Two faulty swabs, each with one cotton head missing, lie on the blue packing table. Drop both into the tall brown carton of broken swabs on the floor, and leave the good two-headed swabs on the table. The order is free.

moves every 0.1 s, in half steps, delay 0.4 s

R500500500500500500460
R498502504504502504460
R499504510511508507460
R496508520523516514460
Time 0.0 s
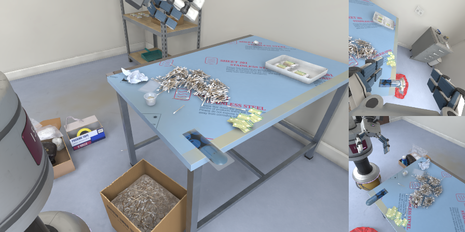C537 R511535390581558509535463414120e424432351

R493516529534524521460
R491522535543530528460
R492526537547534532460
R492528539550536533460
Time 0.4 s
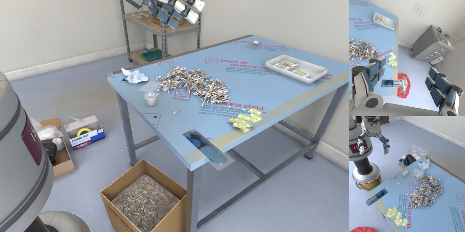C537 R510536391580560509534468411107e424432351

R492530537550536533460
R492534537550536533460
R493536535550538533466
R493538533548538533500
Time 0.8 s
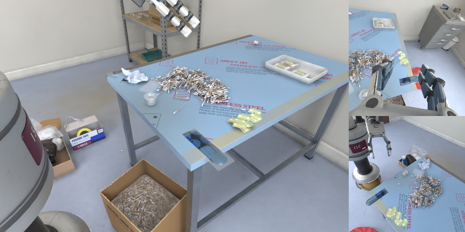C537 R509540398570571512517499402070e425433352

R493540531548540533500
R493542527546540534500
R493544527546542534500
R494546525544542534500
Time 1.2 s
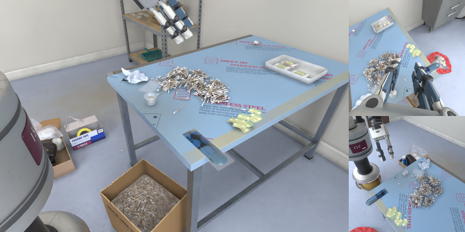C537 R507547405557580521489533406033e429435354

R494548525544544534500
R494548525542544534500
R496550522542546534500
R494554521540546534500
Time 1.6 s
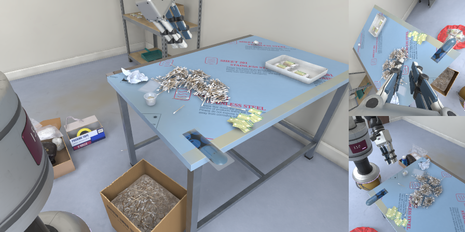C537 R506555410545583531456552427022e435439355

R496556519539548532500
R496558517537548532500
R496562517537550532500
R498566516535550533500
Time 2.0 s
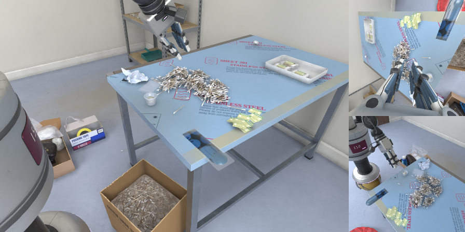C537 R505565415537583542426554460022e442444358

R497570514535552533500
R497574514533552531500
R497580512533552531500
R495580513529548527500
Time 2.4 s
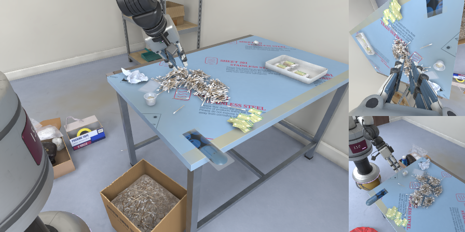C537 R504576418535579551409540499022e449452361

R497576508525542526500
R499560506516530519500
R498544502509520513500
R500524502505510508500
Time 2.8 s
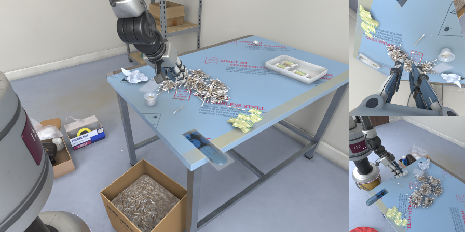C537 R504591421537575556409516539022e456464367

R498510500502504504500
hold
hold
hold
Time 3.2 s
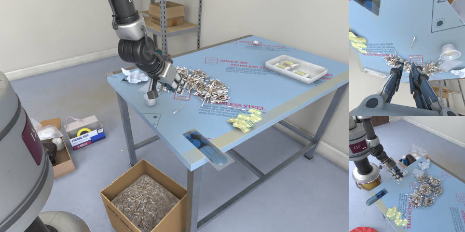C537 R504601422539573556417501556022e459475371

R500502500
R500512500e500512500
R500528500e500528500
R500540500e498540500
R500538500e498538500
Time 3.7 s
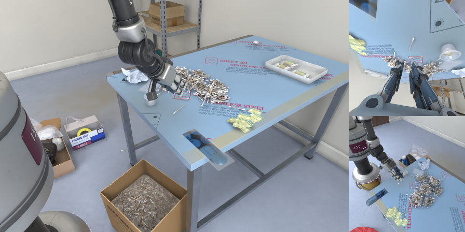C537 R504602422539573556418500557022e460476372

R500524500
hold
hold
hold
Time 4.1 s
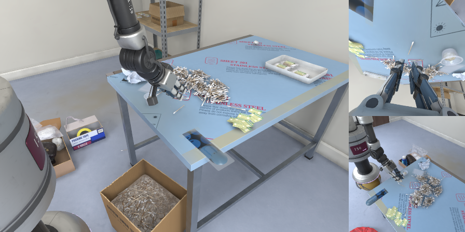C537 R504608422539573556418500557022e460481372

hold
hold
hold
R500504502
R500510502500502500500
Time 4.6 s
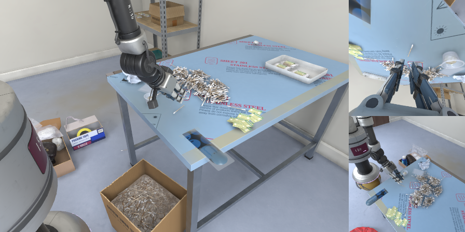C537 R504610422539573556418500557022e460484372

R500512502
R498514502
R500512502
R500512502
R500512500500502500500
R498512500
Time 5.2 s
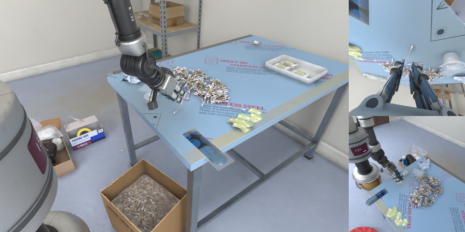C537 R503611422539573556418500557022e460485372

R498512500
R500512502
R500512502
R500512502500502500500
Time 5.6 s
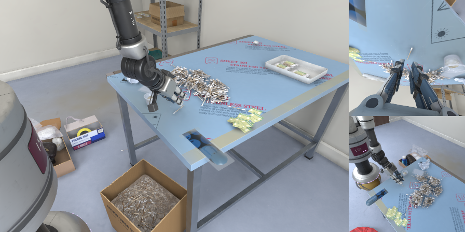C537 R504613423539573556418500558022e460487373

R500512500
R500512500
R500512500
R500512500
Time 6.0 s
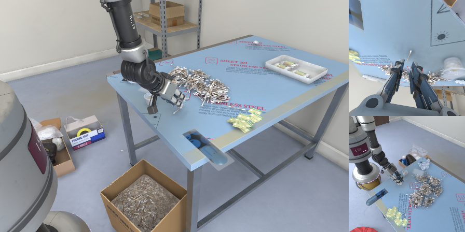C537 R503616423540573555419500558022e461490374

R498512500
R500512500
R500510500
R500510500
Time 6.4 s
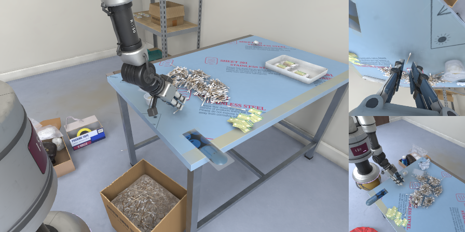C537 R504618423540573555419500559022e461492374

R500510500
R500510500
R500500500
hold
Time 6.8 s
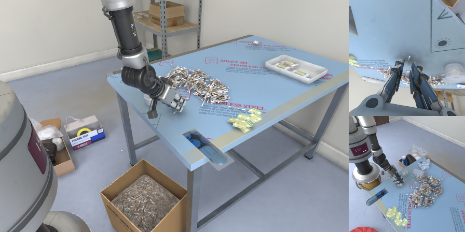C537 R503620423540573555419500559022e462494375

hold
hold
hold
hold
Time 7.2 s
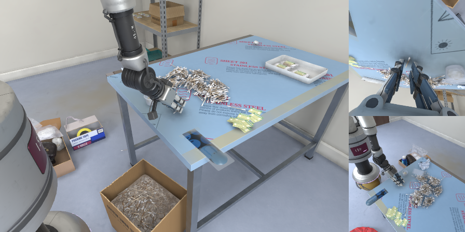C537 R503621423540573555419500559022e462495375

hold
R500504500
R500508500500500500490
R500508500500500500490
R500508500500500500490
R500508500500500500482
hold
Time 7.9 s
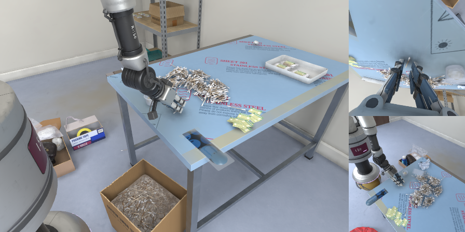C537 R503621423540573555419500559022e462495375

hold
hold
hold
R500504498
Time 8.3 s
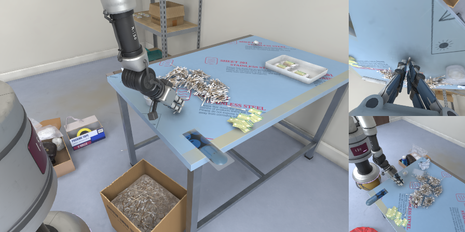C537 R503621423540573556419500559005e462495375

R500496498
R500486498
R500472500
R500464500
R500464502
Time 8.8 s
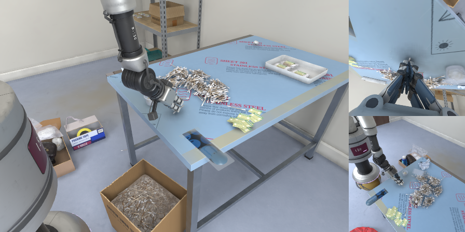C537 R503621423540573556419500559001e462495375

R500470500
R500480500
hold
hold
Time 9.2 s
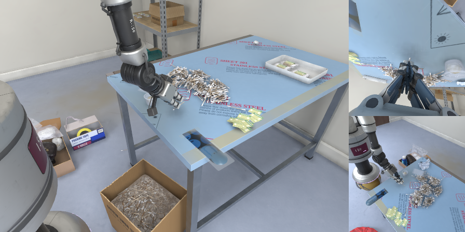C537 R503616423540573555419500559001e461491374

hold
R486498485
R471494467
R446488439500502500500
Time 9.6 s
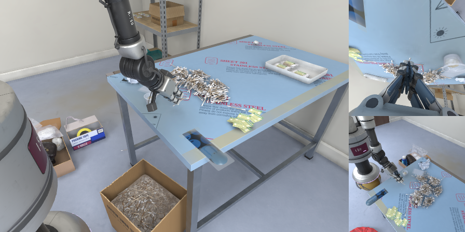C537 R503613423540573555419500559001e460487373

R430488422
R419490410500502500500
R416496406
R416508406502502500500
R419520408
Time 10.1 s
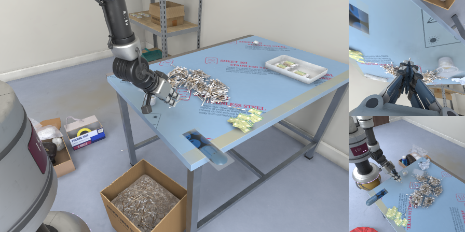C537 R498612417540573555419500559001e460485372

R425542413500502500500
R434562420500502500500
R452590440
R472610459502502500500
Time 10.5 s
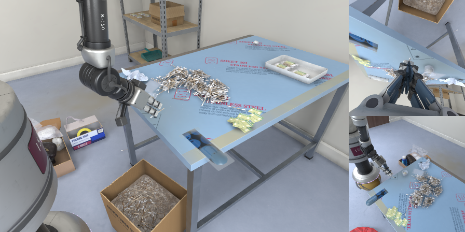C537 R483611400541573555420500560001e462482368

R496622480
R510624495500502500500
R523622508
R530620515498504500500
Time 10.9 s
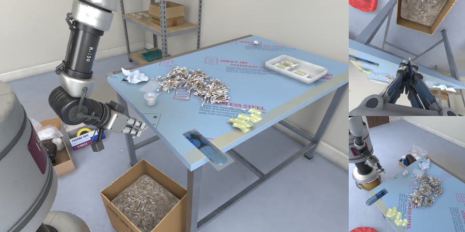C537 R470621385542572555421500561001e470499365

R536618521
R537614525500502500500
R541612526500502500500
R543610528
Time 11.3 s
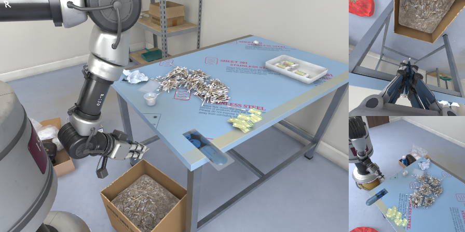C537 R471645383543571555422500562001e473524363

R541598528500502498500
R535582525
R524558518500502500500
R517536510500502500516
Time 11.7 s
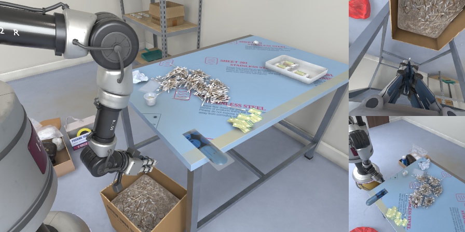C537 R478667387544571555422500563001e469542363

R509516505
hold
hold
hold
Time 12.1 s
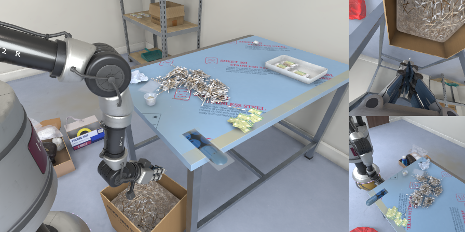C537 R485684392545571555423500564001e463557361

hold
hold
hold
hold
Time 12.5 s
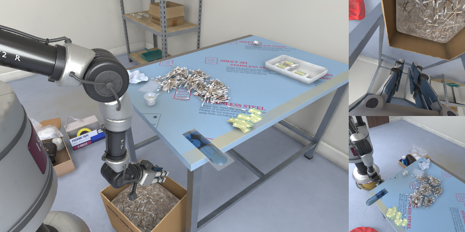C537 R486686393546571554423500564022e462559361

R496484496500504500500
R487462491500508502500
R478430484498514502500
R472410481498518500500
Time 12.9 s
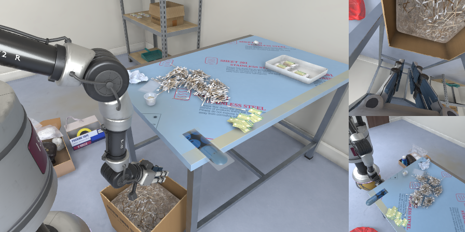C537 R486686393546571554423500564022e462559361

R468394479500520500500
R466390479500522500500
R468384481500522500500
R470384485500522500500
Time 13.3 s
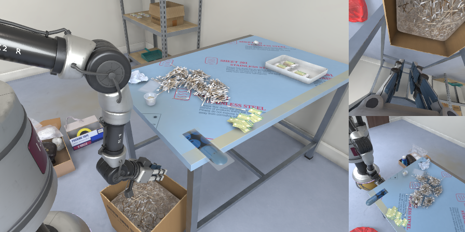C537 R484680391547571552427500568022e464553364

R475384488500522500500
R477382494500524500500
R484382506500524500500
R494384519500522500500
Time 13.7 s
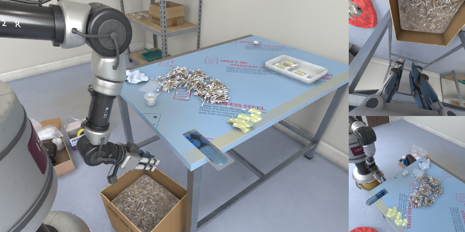C537 R478659387554572544437500577022e464535374

R510392539500522500500
R526404558498524500500
R542426578498524500500
R555448589500522500500
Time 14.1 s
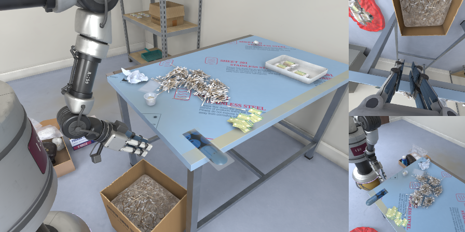C537 R473637385559572536449500586022e457514385

R564468598500522500500
R566480598500522500500
R564490596500522502500
R561496590500520502500
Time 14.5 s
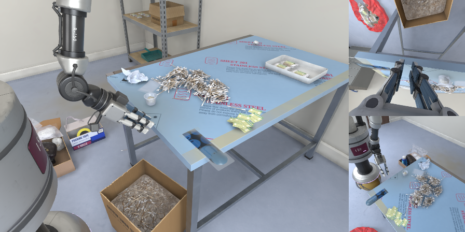C537 R477618395564573526462501592022e445491390

R558500583500518500500
R554502575500516500500
R549502568500516500500
R546504564500516500500
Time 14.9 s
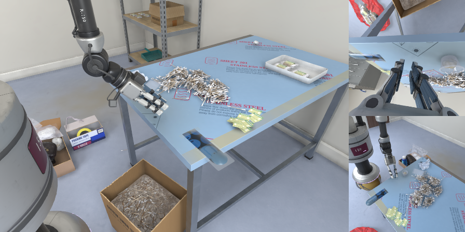C537 R489614413567573516476501597022e439486392

R546504564500514500500
R544506562500514500500
R542504556502512500500
R533504547502510500500
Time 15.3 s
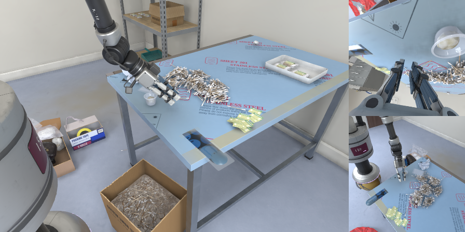C537 R500614428568573508487501599022e439492394

R526502536500508500500
R516502523
R507502511500502500500
R502500504
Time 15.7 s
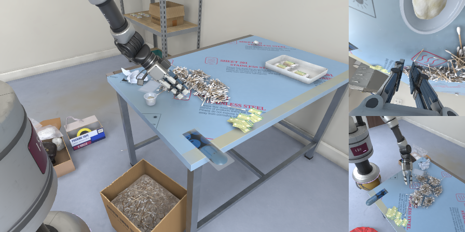C537 R508615440568574501497501600022e439502397

hold
hold
R500502500
R500506500
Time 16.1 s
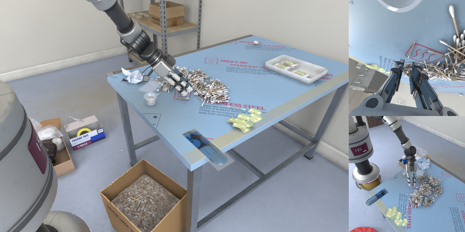C537 R512615445568574499501501600022e439508398

R498510500502500498500
R498510500502502498500
R498510498
R500508500
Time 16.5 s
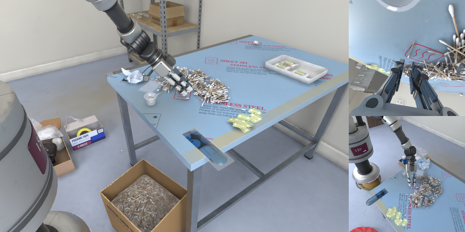C537 R512615446568574499501501600022e439509398

R498510500
R498510500
R498512500
R500510500
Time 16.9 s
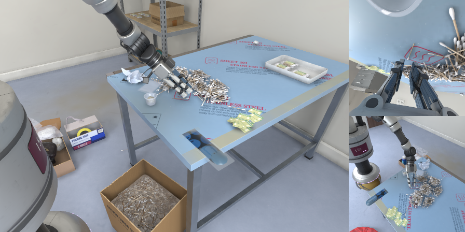C537 R511617445568573499502500600022e439510398

R500510500
R500510500
R500510500
R500510500
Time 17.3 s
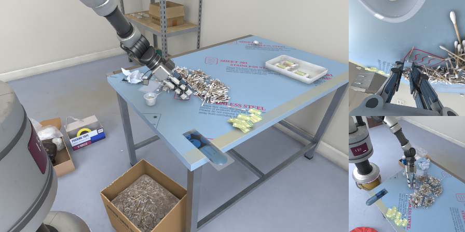C537 R511619445568573499502500600022e439512398

R500500500
hold
hold
hold
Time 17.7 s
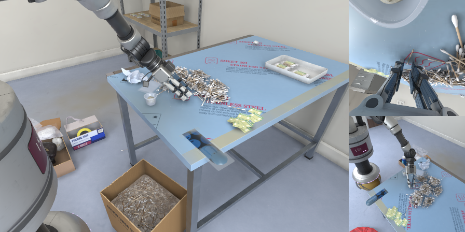C537 R511621445568573499502500600022e439514398

hold
hold
R500504500
R500508500500500500478
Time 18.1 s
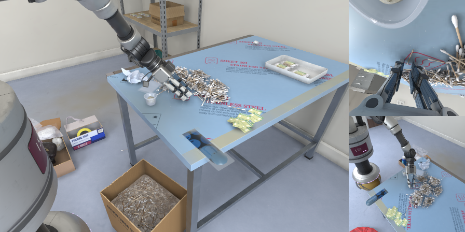C537 R511621445568573499502500600022e439514398

hold
hold
hold
hold
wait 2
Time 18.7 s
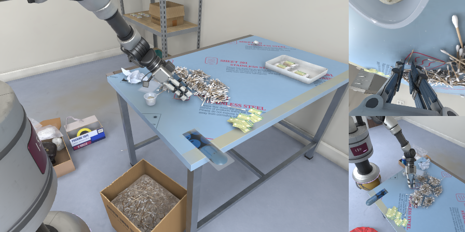C537 R511621445569573499502500600016e439514398

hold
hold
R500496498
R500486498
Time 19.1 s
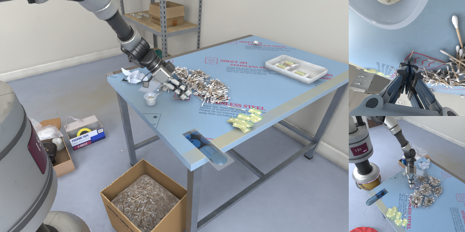C537 R511622445568573499502500600001e439514398

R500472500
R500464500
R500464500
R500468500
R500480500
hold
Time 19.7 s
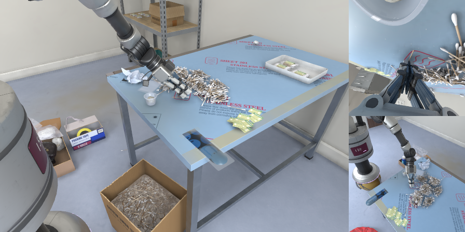C537 R511619445568573499502500600001e439512398

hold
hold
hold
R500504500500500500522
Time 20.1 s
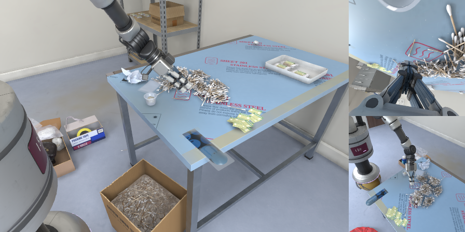C537 R511613445568573499502500600000e439506398

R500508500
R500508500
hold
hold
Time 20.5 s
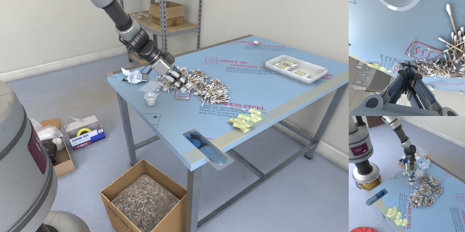C537 R511613445568573499502500600000e439506398

hold
hold
R500502500
R500506500
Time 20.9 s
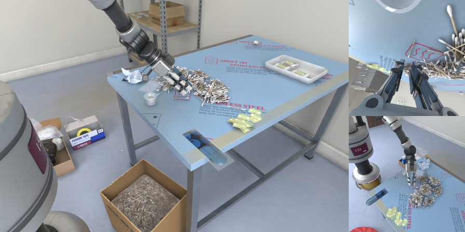C537 R511614445568573499502500600022e439507398

R500510500
R500510502
R500510500
R500512500
R500512500
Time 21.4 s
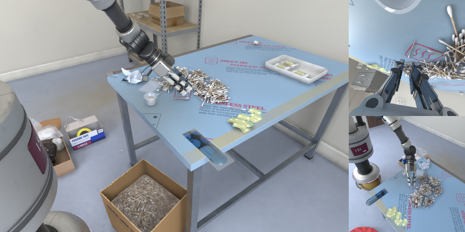C537 R511615445568573499502500600022e439508398

R500510500
R500510500
R500510500
R500512502
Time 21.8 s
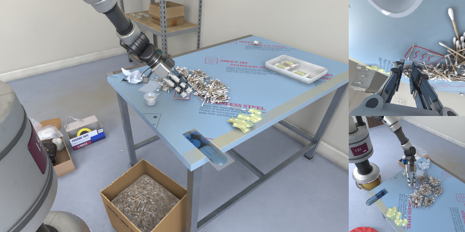C537 R511617445568573499502500600022e439510398

R500510500
R500510500
R500508500
R500510500
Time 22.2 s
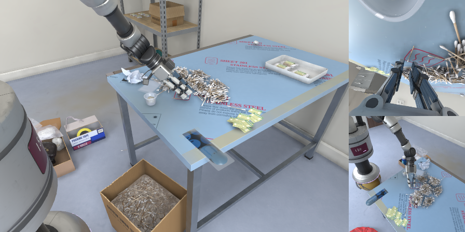C537 R511619445568573499502500600022e439512398

R500510500
R500512500
R500500500
hold
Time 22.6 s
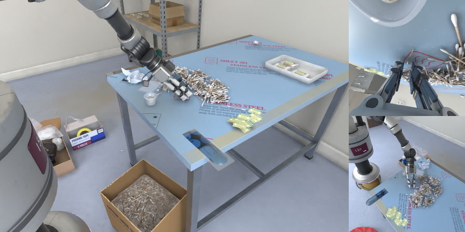C537 R511621445568573499502500600022e439513398

hold
hold
hold
hold
